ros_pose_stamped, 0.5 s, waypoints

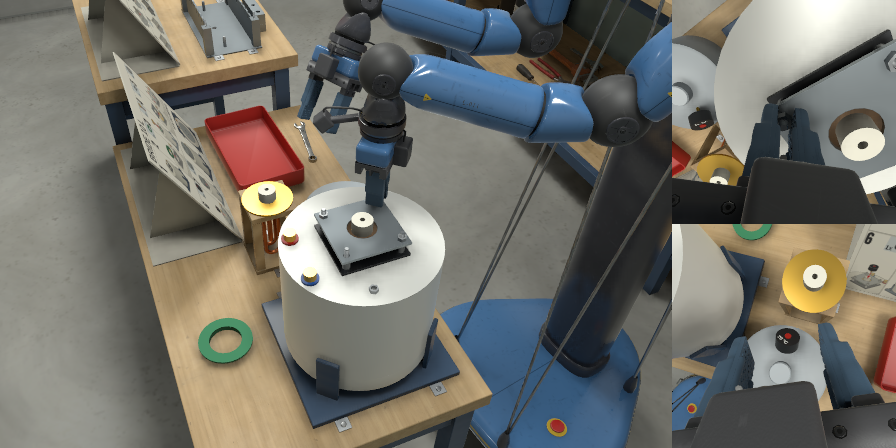R 464 -323 1013, 51 15 -85, 28 -96 0, 56. L 485 -102 1008, 0 0 -100, 78 62 0, 12. Base. Camera 955 527 1691, -38 -61 -69, -85 52 1
right_pose: {position: {x: 0.4637, y: -0.3225, z: 1.0133}, orientation: {x: -0.951, y: -0.136, z: -0.274, w: 0.040}}
right_gripper: {position: 0.0556}
left_pose: {position: {x: 0.4849, y: -0.1019, z: 1.0079}, orientation: {x: 0.434, y: 0.901, z: -0.001, w: 0.000}}
left_gripper: {position: 0.0118}
base: {forward: 0.0000, left: 0.0000, turn_left: 0.000}

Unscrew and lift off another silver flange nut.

right_pose: {position: {x: 0.4641, y: -0.3221, z: 1.0132}, orientation: {x: -0.952, y: -0.135, z: -0.272, w: 0.039}}
left_pose: {position: {x: 0.4851, y: -0.1018, z: 1.0073}, orientation: {x: 0.414, y: 0.910, z: 0.000, w: -0.002}}
left_gripper: {position: 0.0268}
base: {forward: 0.0000, left: 0.0001, turn_left: 0.000}
